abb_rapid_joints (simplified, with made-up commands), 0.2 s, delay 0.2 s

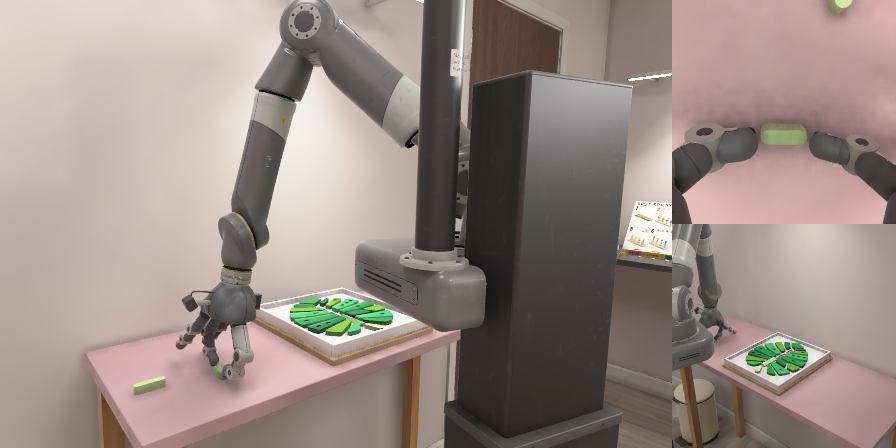R joints -48 41 4 125 30 9 -1, 318 379 866, 0 18 -98, 95 31 5, 38, tips 0 -32 158, 30 122 159, 0 30 160, -30 125 157. Torso joints 858. Base. Camera -535 515 1259, 91 -41 -12, -41 -91 1
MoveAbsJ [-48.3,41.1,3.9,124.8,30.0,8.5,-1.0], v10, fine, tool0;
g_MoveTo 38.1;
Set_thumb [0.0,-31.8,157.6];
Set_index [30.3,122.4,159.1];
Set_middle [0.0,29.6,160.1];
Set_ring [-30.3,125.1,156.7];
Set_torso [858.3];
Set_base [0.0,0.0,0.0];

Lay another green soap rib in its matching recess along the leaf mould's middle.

g_MoveTo 25.1;
Set_thumb [0.0,-27.7,157.4];
Set_index [30.3,124.7,156.8];
Set_middle [0.0,22.1,160.1];
Set_ring [-30.3,125.1,156.8];
Set_base [-0.1,0.0,0.0];
